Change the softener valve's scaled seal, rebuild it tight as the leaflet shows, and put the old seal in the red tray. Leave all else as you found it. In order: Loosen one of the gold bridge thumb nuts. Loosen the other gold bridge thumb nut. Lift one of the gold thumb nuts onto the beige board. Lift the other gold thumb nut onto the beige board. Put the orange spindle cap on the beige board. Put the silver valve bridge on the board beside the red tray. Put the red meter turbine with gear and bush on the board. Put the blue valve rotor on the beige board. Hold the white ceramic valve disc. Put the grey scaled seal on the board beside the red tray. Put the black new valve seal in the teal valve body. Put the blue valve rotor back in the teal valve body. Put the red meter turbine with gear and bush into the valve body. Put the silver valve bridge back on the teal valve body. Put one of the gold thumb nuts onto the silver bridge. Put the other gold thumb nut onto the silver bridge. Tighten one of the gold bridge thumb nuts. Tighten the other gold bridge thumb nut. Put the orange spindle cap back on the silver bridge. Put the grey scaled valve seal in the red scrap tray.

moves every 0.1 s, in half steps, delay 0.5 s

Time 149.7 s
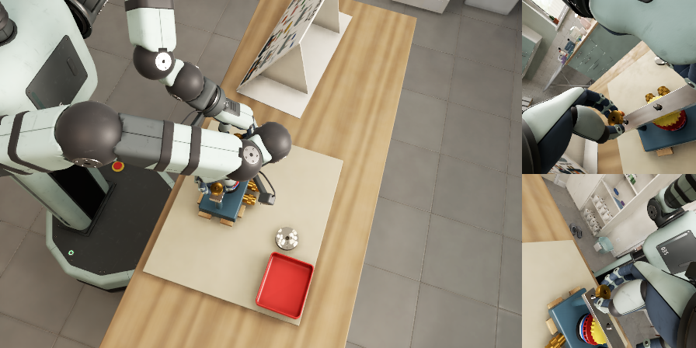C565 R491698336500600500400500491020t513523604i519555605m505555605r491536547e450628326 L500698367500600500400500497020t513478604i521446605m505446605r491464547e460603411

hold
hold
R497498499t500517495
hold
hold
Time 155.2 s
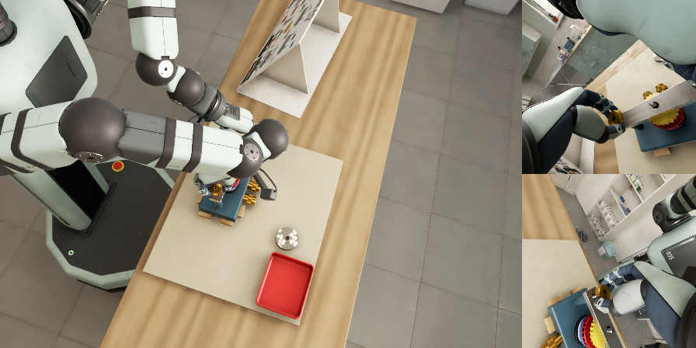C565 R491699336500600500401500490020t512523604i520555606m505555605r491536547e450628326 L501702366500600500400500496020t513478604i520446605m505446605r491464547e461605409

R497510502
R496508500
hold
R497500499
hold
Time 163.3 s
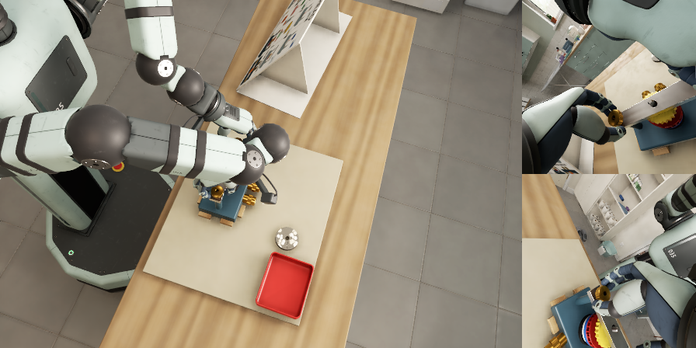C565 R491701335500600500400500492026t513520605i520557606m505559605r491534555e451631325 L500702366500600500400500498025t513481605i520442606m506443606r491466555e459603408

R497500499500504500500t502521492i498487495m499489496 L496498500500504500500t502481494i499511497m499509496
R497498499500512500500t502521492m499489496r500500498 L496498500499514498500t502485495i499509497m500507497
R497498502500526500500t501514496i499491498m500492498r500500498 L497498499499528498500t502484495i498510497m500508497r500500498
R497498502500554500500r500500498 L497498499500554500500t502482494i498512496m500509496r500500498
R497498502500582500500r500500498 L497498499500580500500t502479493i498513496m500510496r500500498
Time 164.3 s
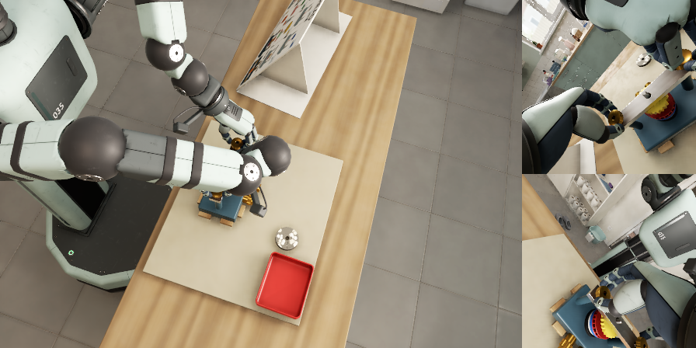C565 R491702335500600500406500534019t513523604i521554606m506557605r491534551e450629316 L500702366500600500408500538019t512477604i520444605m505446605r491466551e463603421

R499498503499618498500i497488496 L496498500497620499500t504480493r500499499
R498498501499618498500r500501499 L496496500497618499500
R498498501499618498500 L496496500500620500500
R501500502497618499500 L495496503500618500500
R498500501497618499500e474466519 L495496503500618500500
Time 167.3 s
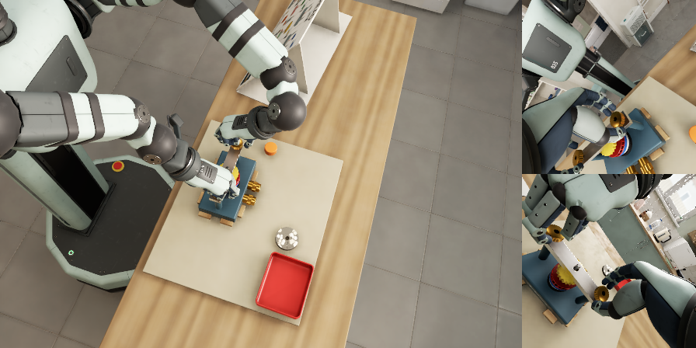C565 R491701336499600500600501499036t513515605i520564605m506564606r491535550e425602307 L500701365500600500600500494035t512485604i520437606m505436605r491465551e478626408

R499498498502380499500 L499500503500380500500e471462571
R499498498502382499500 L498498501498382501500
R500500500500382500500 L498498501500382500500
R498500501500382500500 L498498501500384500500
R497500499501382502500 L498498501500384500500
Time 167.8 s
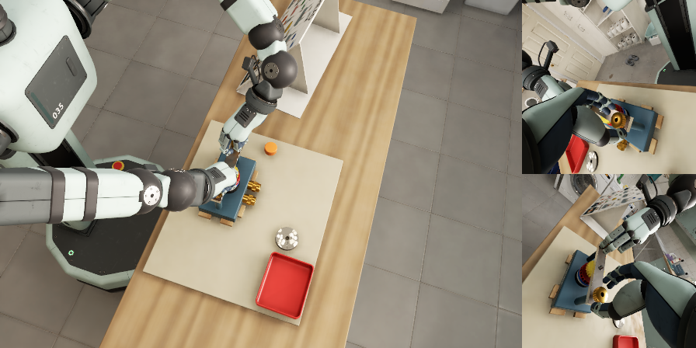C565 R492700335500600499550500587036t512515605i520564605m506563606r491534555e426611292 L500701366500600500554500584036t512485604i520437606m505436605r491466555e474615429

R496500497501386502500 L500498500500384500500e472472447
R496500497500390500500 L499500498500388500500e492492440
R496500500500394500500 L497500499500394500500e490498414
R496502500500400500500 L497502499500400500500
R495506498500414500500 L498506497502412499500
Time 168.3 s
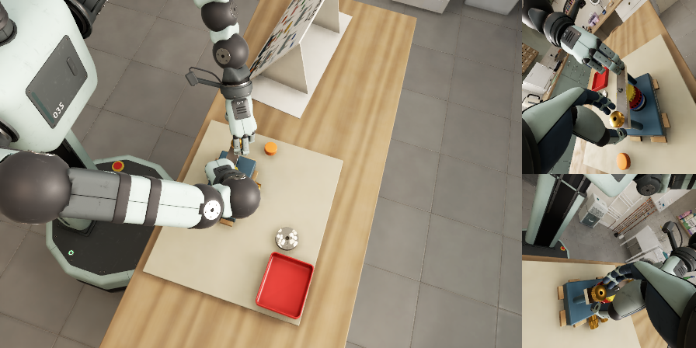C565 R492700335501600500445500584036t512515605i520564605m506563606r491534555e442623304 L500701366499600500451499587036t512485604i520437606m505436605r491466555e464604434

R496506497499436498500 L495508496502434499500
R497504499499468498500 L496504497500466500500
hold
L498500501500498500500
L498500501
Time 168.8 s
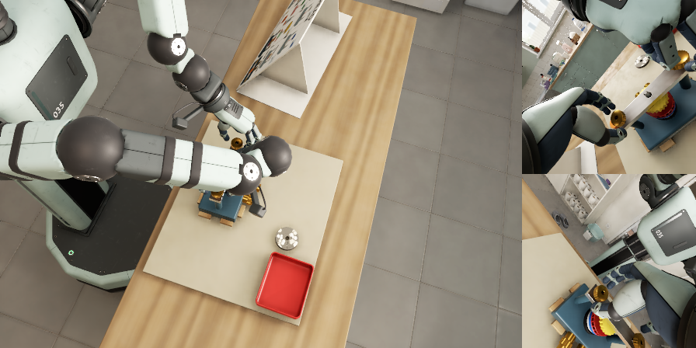C565 R491701336500600501400500505036t512515605i520564605m506563606r491534555e451630322 L500701367500600500401500512036t512485604i520437606m505436605r491466555e459602411

L497500499
hold
Rt500501500i500498500m500498500 Lt500499500i500502500m500501500
R498498501500502500500t500505500i500495500m500495500 L498498501500502500500t500495500i500506500m500504500
Ri500494500m500494500 Li500506500m500505500
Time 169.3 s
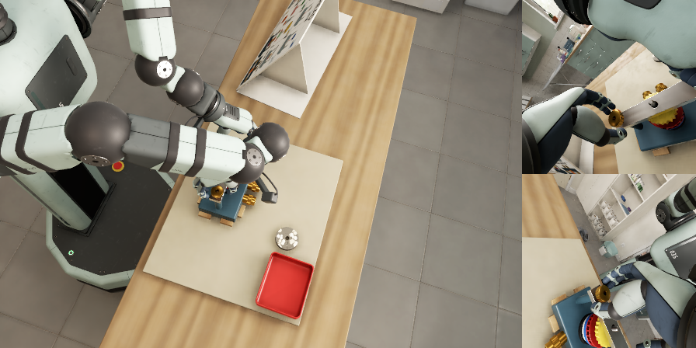C565 R492702336501600500400501490036t512515605i520564605m506563606r491534555e451630326 L500702366500600500400500496036t512485604i520437606m505436605r491466555e457603406

R498500501500502500500t500505500i500494500m500494500 L498498501500502500500t500496500i500507500m500505500
R496500500500504500500t500504500i500494500m500494500 L498500501500504500500t500496500i500507500m500505500
Rt500504500i500494500m500499499 Lt500496500i500502499m500505500
R498500501500502500500t500505500i500494500 L498500501500502500500t500499500m500505500
R498500501500502500500t500503499i500498499m499496498 L497500499500502500500t500501500m500505500
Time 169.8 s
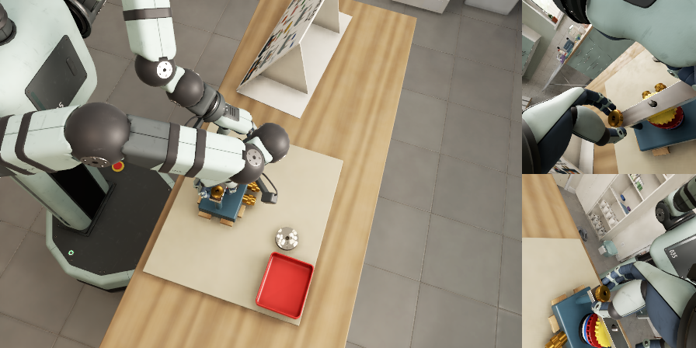C565 R492701335501600500400501491029t513518605i520560606m506559606r491534555e451630326 L500702366500600500400500497028t512482604i520441606m505439605r491466555e457603406

R498500501500504500500t501511497i499494498m499491498r500500499 L497500499500504500500t501493499i499507499m500503499
Rt502517495i498491497m499488497r500500497 Lt501485496i499510498m500505497r500500497
R498498501500504500500t502518494i498490497m500488496 L496498500500504500500t502480494i499512497m500507496
R498498501500510500500t502520493i498489496m500487495 L497498502500512500500t502480494m500508497
R498498501500522500500t502521493r500500498 L498498501500522500500t502479493i498513496m500509496r500500498
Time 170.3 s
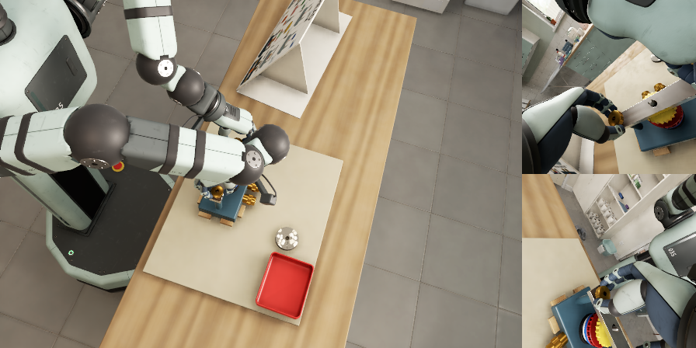C565 R491702335500600500400500494022t513522605i521555606m506558605r491534555e451631325 L500702366500600500400500499023t512480605i520443605m505445606r491466555e458603407

R498498501499548498500t502520493i498489496r500500498 L498498501500548500500i497513496r500500498
R498498501499576498500r500500498 L497498499500576500500r500500498
R499498503500594500500 L498498501497594499500m499510496r500500498e525504594
R499498503500604500500r500501498 L497498499497604499500e515504579
R499498503500612500500 L497496499499610498500t503479493i498514496r500499498
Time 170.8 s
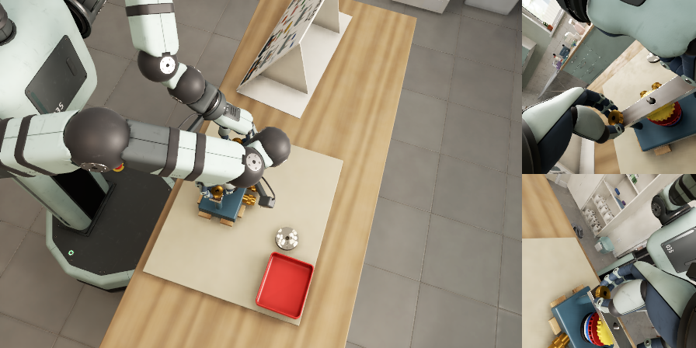C565 R491702335500600500400500503019t513523604i520554605m505556606r491534552e451631323 L500702366500600500400500509019t512477604i521445606m505446605r491466552e458602410

R499498503500616500500 L497496499499616498500
R499498503500618500500t500520493i498488496r500501498 L497498499499620498500
R499498503499618498500e437460437 L497498499499620498500r500499498
R499498503499618498500 L496496500499618498500
R498498501498620501500 L496496500499618498500
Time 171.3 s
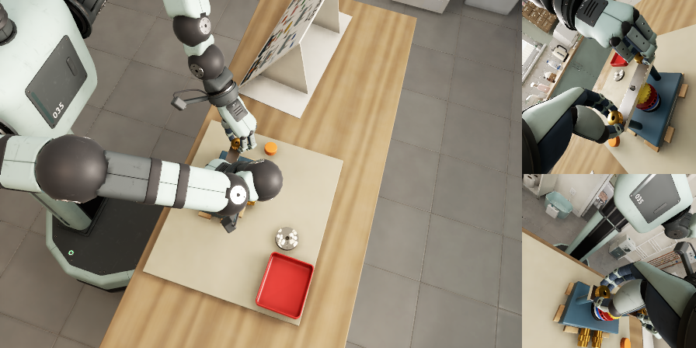C565 R491702335500600500436500577019t514524604i520554605m505556606r491535549e444624306 L500702366500600500441500581019t512477604i520445606m504446605r491466549e464604431

R498498501500620500500 L497498502500618500500
R498498501499618498500 L497496502500620500500
R498500501497616499500 L497496502500616500500
R498500501498612501500e506468563 L497496504500610500500
R498500501500608500500 L497498504499606498500
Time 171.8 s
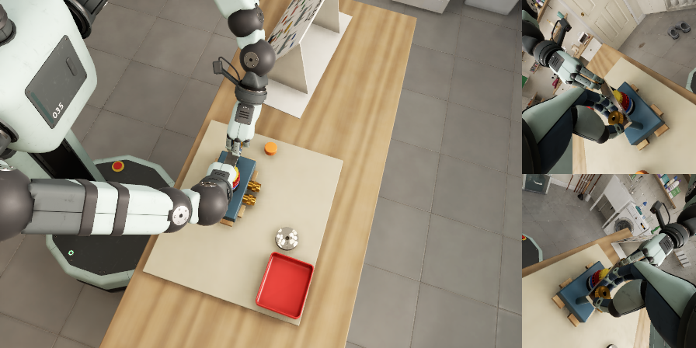C565 R491702335500600500540500592019t514523604i521553605m505555605r491536547e428613292 L500702366501600500545500589019t512477604i521446606m504446605r491464547e474614431

R497500499499604498500e528480603 L497498504501602497500
R497500499497600499500 L497496504502600499500
R497498499498590501500 L497498504502588499500
R496498500500574500500 L497498504500570500500
R495500498500542500500 L497496502500538500500
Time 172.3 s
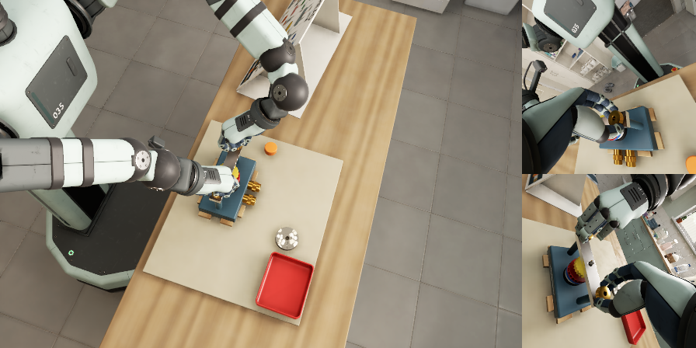C565 R492702336500600500599500511019t512523604i520553605m505555605r491536547e425603304 L500702365500600499600500505019t512477604i521445606m504446605r491464547e478626410

hold
hold
Ri498490497m499489496 Lt503480493m500508496
Rt501510497i499495498m500495498 Lt501490497i498506498m500504498
R495498498500498500500t500499500i500499500m501500500 L499496503501496497500t500501500i500499500m500500501
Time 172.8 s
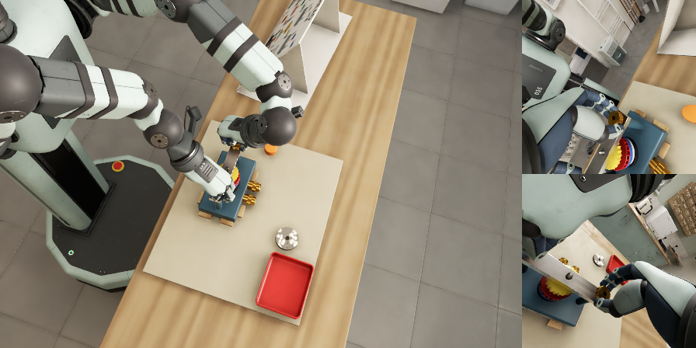C565 R492702336501600500583499445019t512523604i521553605m505556605r491536547e430602327 L500702365499600499579500439019t512477604i521445606m504446605r491464547e474630395

R495498498501496502500i500501500m501500500 Lm500499500
R496498500501494502500m500500499 L497496502500494500500
R497498499501486502500t500499500i499500500m499500500 L497496502500484500500t501500500i500499500m500500499
R498496501500474500500t500498500i499500500m499501500 L497496502500472500500t500501500m500499500
R497494502500446500500t499495500i499505500m500505500r500500501 L498494501500446500500t501505500i500495500m500495500r500500501
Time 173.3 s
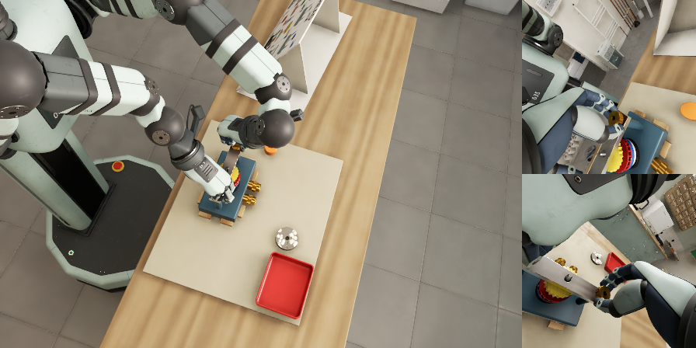C565 R491702336501600500583499444021t513522604i521554605m506557606r491536547e430602327 L500702366500600500579500439021t512478604i521444606m504445605r491464547e473630395

R497494502503418501500t500493500i499509499m500506499r500499504 L498492501500418500500t501508499i499492499m501491499r500501504
R497496499503404501500t500495500r500499504e473508391 L498492501500404500500t501505500m501494500r500501505
R499496498503400501500t500498500i500503500m500502500r500499505e477518403 L497496499500400500500t500502500i499497499r500501505
R499496503502392499500r500499504 L497498502498394501500t500499500r500501504
R499496503502384499500r500499504 L497498502498386501500t500499500r500501504
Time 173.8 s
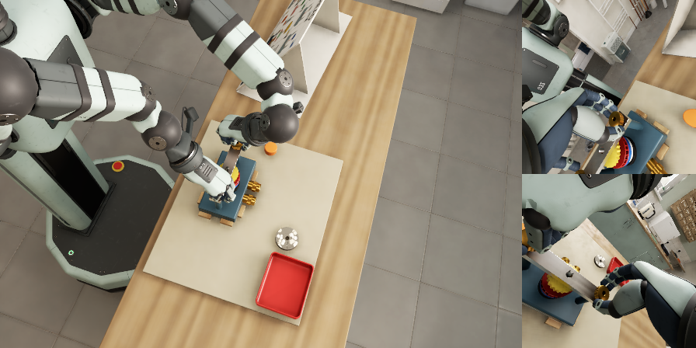C565 R491701336500600499594499465027t513519604i520557606m505559606r491536547e428601321 L500701366500600500591500459026t512481605i521442606m504442605r491464547e476629400

R500496500502380499500 L498498501500382500500
R499498498502380499500 L498498501500382500500e478460583
R499498498502380499500 L499498503498382501500
R500498500502380499500 L499498503498382501500
R500500500502380499500 L499498503500380500500
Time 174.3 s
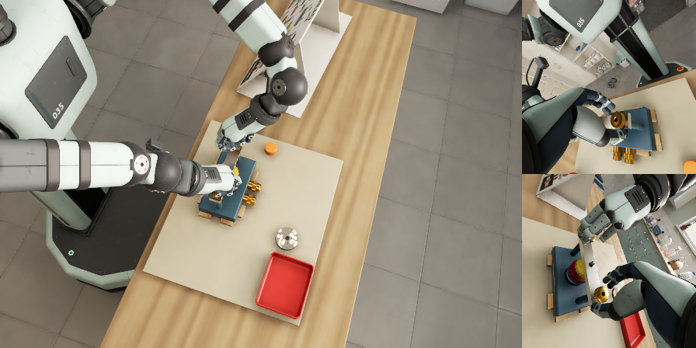C565 R491701336500600499583501556037t512515604i520564605m505564605r492534554e423606296 L500701366500600500585500552036t513485604i520436605m505436605r491466554e477620420

R499500498501382502500 L498498501500380500500
R496500497501384502500 L499498498500384500500
R496500497500386500500 L499500498500386500500e470472443
R496500497500390500500 L497500499500390500500e478482425
R496500500500394500500 L497500499500394500500
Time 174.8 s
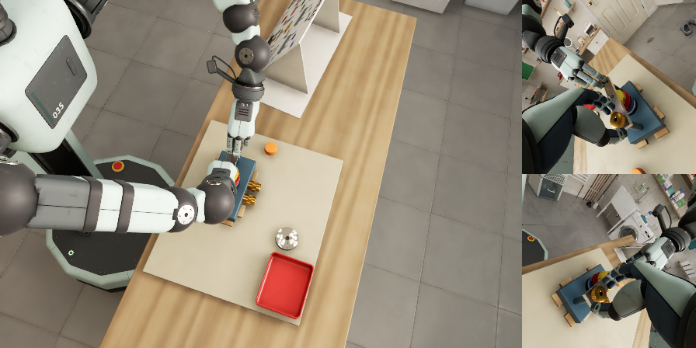C565 R492700335501600500486500599036t512515604i520564605m505564605r492534555e436618298 L500701366499600500492500600036t513485604i520436605m505436605r491466555e469609437

R496502500500402500500 L499502498500400500500
R497506499500416500500 L498506497500412500500
R497508499500436500500 L496508497500434500500
R498504501500468500500 L497506499500466500500
R497500502
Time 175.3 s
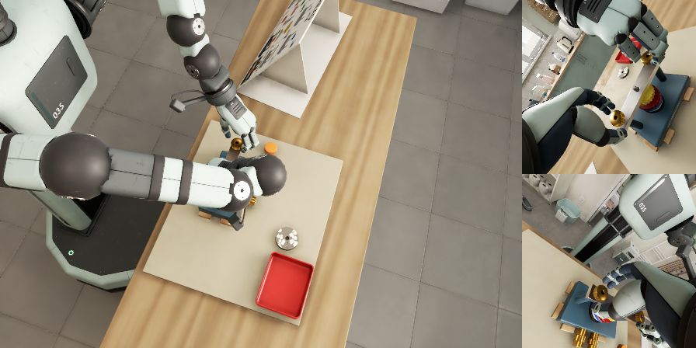C565 R492701336500600500407500537036t512515604i520564605m505564605r492534555e449629315 L500701367499600500410500543036t513485604i520436605m505436605r491466555e460601421

hold
hold
Rt500503500i500497500m500497500 Lt500497500i500502500m500503500
R497498499499502498500t500505500i500495500m500495500 L497498499500502500500t500495500i500504500m500505500
R498498501499504498500t500505500i500495500m500495500 L498498501500504500500m500505500
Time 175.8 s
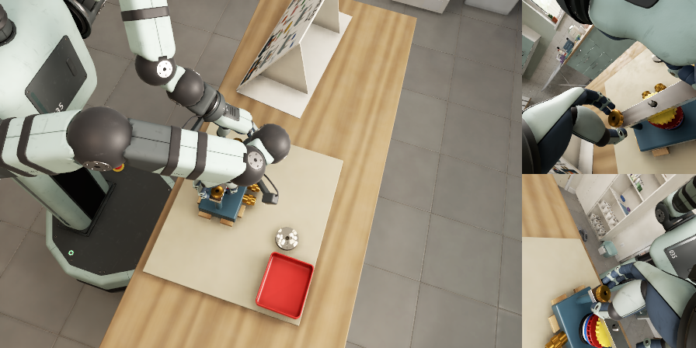C565 R492702335500600501400500490036t512515604i520564605m505564605r492534555e452632325 L500702366500600499400500496036t513485604i520436605m505436605r491466555e455602405

Rt500504500i500495500m500495500 Lt500496500i500504500m500505500
R498500501500504500500t500504500i500495500m500495500 L498500501500502500500t500496500i500504500m500505500
R497500499t500504500i500495500m500499500 L497500499500502500500m500505500
R497500499500502500500t500504500i500500499 L498500501500502500500t500496500i500504500m500506500
R498498501500502500500t500501500i500498499m500498499 L498498501500504500500t500497499i500501500m500502499
R498498501500504500500t501508498i499494499m500493498r500500499 Lt501489497i499504499m500506497r500499498
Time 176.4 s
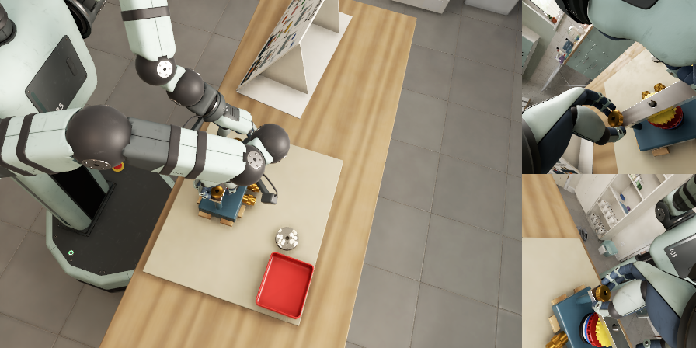C565 R492702336501600500400501492027t513519604i520559605m505559605r492534555e451631325 L500702366500600499400500498028t513481604i520440605m505441605r491466555e455602406

R497500499500506500500t502516495i498489498m500489497r500500498 L497500499500504500500t502480494i499508498m500509496r500500497
R497498499500512500500t502521492i498487496m499487495r500500497 L497498499500512500500t502478492i499509497m500511495
R498498501500526500500 L498498501500526500500t502478493i499510497m499512495r500500498
R498500501500554500500r500500498 L500498500500554500500i499511497r500500498
R499498503500580500500r500500498 L500498500499582498500r500500498
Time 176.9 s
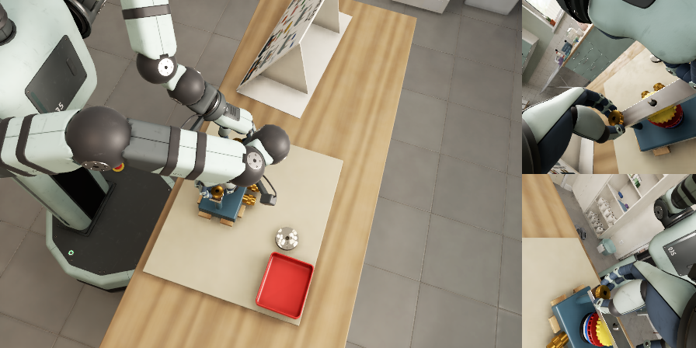C565 R492702336500600500400500495023t513522605i520557605m505558606r492534555e451631324 L500702366500600499400500501022t513479604i520443605m505445606r491466555e455602406

R499498503500596500500r500500498 L497498499499596498500r500500498e539510602
R499498503499600498500 L497498499499600498500e530514589
R499498503499608498500t502520493r500501498 L497498499499608498500i498510497r500499498
R499498503500614500500 L496496497499614498500
R499498503500618500500 L496496497499620498500
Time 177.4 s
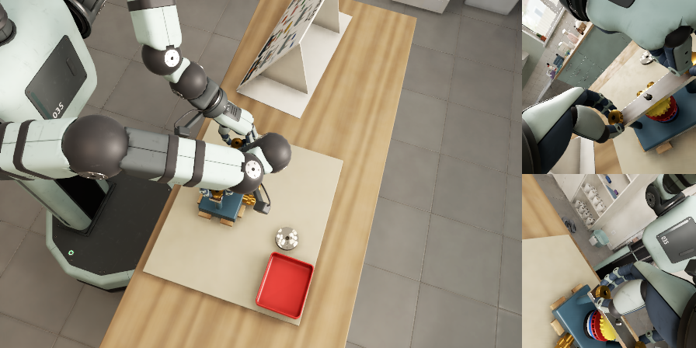C565 R491702335500600500403500525019t512524604i520554605m505557605r492534552e450630316 L500702366500600500405499530019t513477604i520444605m504446605r491466551e460601418

R499498503500618500500m500490496r500501498e437458441 L496498498499620498500t501479492r500499498
R499498503499618498500 L496496500497620499500
R499498503499618498500 L496496500500618500500
R499498503499618498500 L496498500500618500500
R497498504499618498500 L496496500500618500500
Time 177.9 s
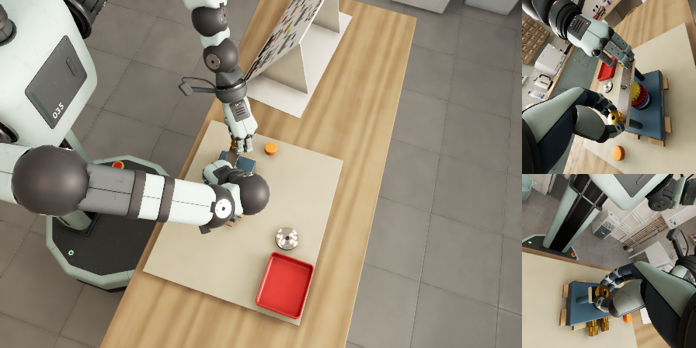C565 R491702335500600500467500594019t514524604i521555605m505556605r491535549e438619300 L500702366500600500472500596019t513477604i519444605m504446605r491465549e469609436

R497500504498616501500t500522493r500501500e488464539 L495496503500616500500
R499500503498610501500 L495496503499610498500
R498500501497608499500e521482571 L495496503500606500500
R498500501497604499500e533492583 L496496505500604500500
R498500501499600498500 L497498504502600499500
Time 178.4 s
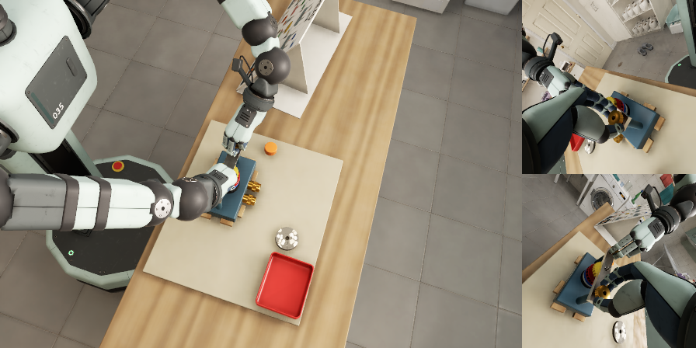C565 R491702335500600500569500572019t514523604i520554605m505555605r491535547e424608295 L500702366500600500573500568019t513477604i519444605m504446605r491464547e478620422

R497498499497588499500 L497496502502586499500
R497498499497570499500 L497496504500566500500
R497498499499540498500 L497496504500536500500
hold
hold
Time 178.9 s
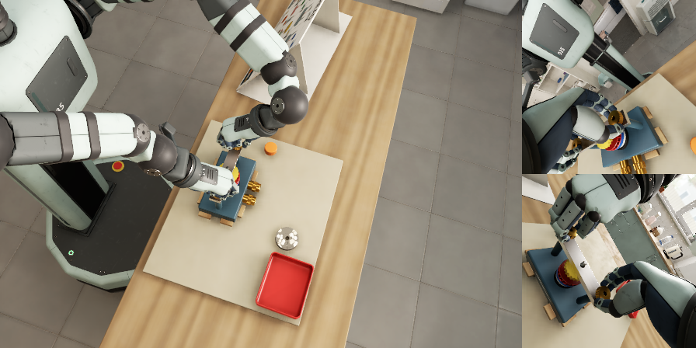C565 R492702336500600500598501482019t512523604i520554605m505555605r491536547e428603315 L500702365500600499597500475019t512477604i519444605m504446605r491464547e476629401

R496498500500498500500t502520493i498491497m500491497 Lt501481494i499509498m500510496r500499500
R496498500500496500500t501509498i499496499m500496499 L497496504499496498500t500491498i500504499m500505498
Rt500499500i501500500m500499500 L497496502499494498500t500501500i500499500m501500500r500501500
R497498499498496501500i501500500m500500499 L497496502502492499500m500499500r500501500
R498498501500486500500t499499500i500500499m500500499e502502478 L497496504500484500500i500499500
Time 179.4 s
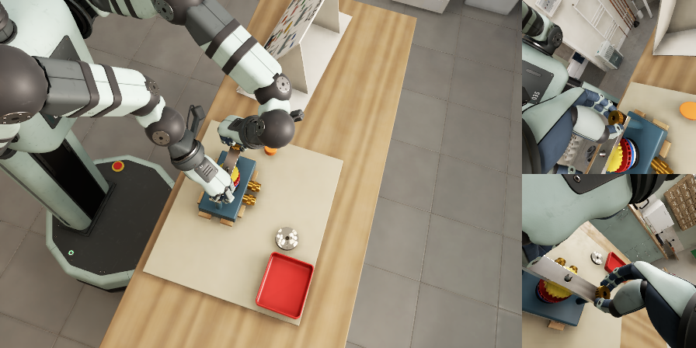C565 R492702336501600500582500443019t512523604i520554605m505556605r491536547e431603326 L500702365499600500579500438019t512477604i519444605m504446605r491464547e473630395

R498496501500472500500i499501500m500501500 L498494501500472500500t500500499i500499500m500499500
R497494502501444502500t500499500i499502500m500502500 L498492501500444500500t500501500i500498500m500498500
R497492502501418502500t500494499i499506500m500506500r500499501 L497492502500418500500t501505500i500494500m500494499r500500501
R497494499502404499500t500494500i500507500m500507500r500499504e468502406 L497494502500404500500t501507500i500494500m500493499r500501504
R497496499502398499500i500505500m500504500r500498505e471512415 L498496501500398500500t501505500r500501506
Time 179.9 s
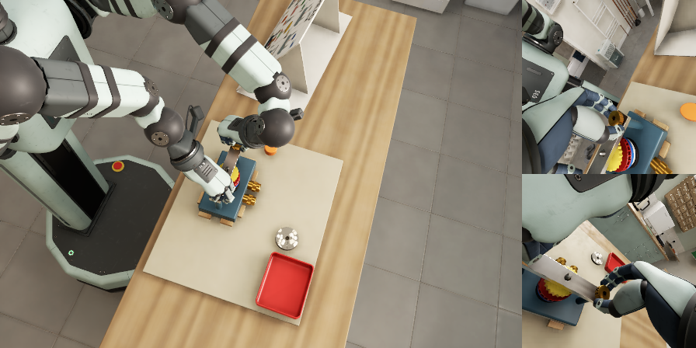C565 R491702336500600499584499446023t512521605i521555605m505557605r491536547e431603324 L500702366500600500581500441023t512479604i519443605m504444606r491465547e474629396

R498496501502392499500t501498500r500498505 L498496501500394500500t500502500i500499500m501498500r500501505
R500496500502386499500t501500500r500499504 L498498501498386501500r500501504
R500496500502382499500r500500503 L498498501498384501500
R500498500502380499500 L499498503500382500500r500500502e480462582
R499500498502380499500 L499498503500382500500
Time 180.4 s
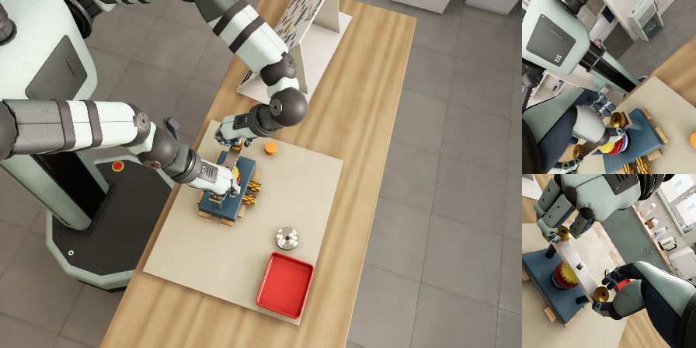C565 R491701336500600499600500508035t512516604i520562605m505564605r492535550e424603304 L500701366500600500600500503035t513485604i520437605m504438605r491465550e478624412

R497500499500380500500 L498498501498382501500
R497498499500380500500 L498500501498382501500
R498498501501382502500 L498498501500382500500
R497500499501384502500 L498498501500384500500
R496500497500386500500 L497498499500384500500e471470445
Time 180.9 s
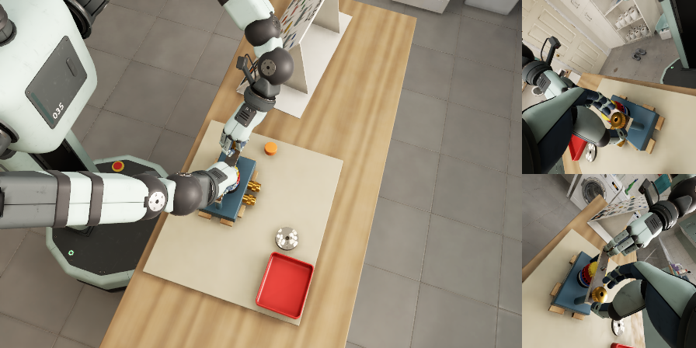C565 R492700335501600500541500591036t513515604i520563605m505564605r492534555e429613293 L500701366500600500545500589036t513486604i520436605m505437605r491466555e473613433

R496500497500390500500 L499500498500390500500e480482424
R497502499500394500500 L499500498500394500500
R497504499500404500500 L499504498500400500500
R496506497500416500500 L496506497502412499500
R496506500500436500500 L496508497502434499500
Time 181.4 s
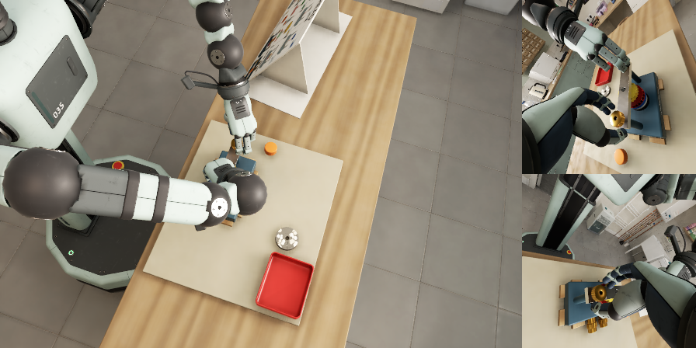C565 R492701335501600500437500577036t513515604i520563605m505564605r492534555e445625308 L500701367499600500442500581036t513486604i520436605m505437605r491466555e464603432

R497504502498468501500 L497506499500466500500
hold
hold
L497498499
Rt500503500i500498500m500497500 Lt500497500i500502500m500503500
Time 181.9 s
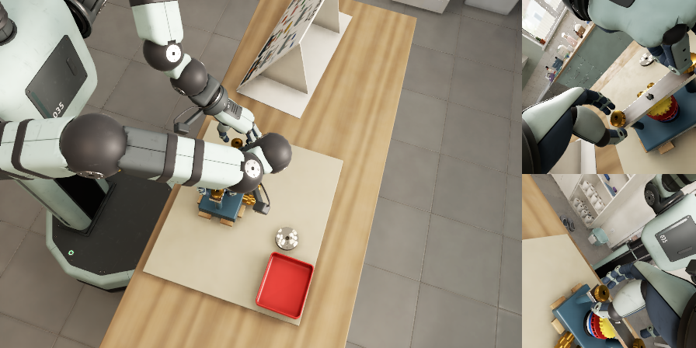C565 R492702335500600500400500499036t513515604i520563605m505564605r492534555e451631325 L500702366500600500400500505036t513486604i520436605m505437605r491466555e456602406

R497498499502502499500t500505500i500495500m500495500 L497498499500502500500t500495500i500505500m500505500
R497498499502504499500m500495500
Rt500504500i500496500m500495500 L498500501500504500500t500496500i500504500m500505500
R497498502500502500500t500504500i500496500m500495500 Lt500497500i500504500m500505500
R497498502500502500500t500504500i500496500m500501500 L498498501500502500500t500497500i500504500m500505500
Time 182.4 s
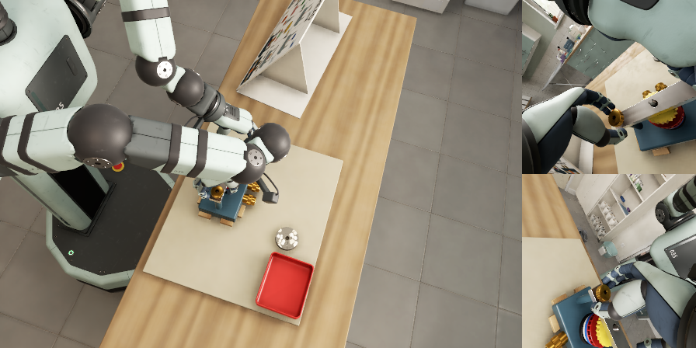C565 R492702336500600500400500490036t513515604i520563605m505564605r492534555e452631326 L500702366500600500400500496036t513485604i520437605m505437605r491466555e455602405

R498498501500504500500t500504500i500496500m500501500 L498498501500502500500t500497500i501500500m500505500
Rt500502500i499499500m500497499 L498498501500504500500t500499500i500501500m500501500
R497500499499502498500t501510498i499495499m500492498r500500499 Lt501491498i499505499m500504498r500500499
R497500499499502498500t501515495i498492497m499490497r500500497 L497500499500502500500t501484496i499509498m500507497r500500497e510506506
R498500501500506500500 L497500499500506500500i499508498m500507497
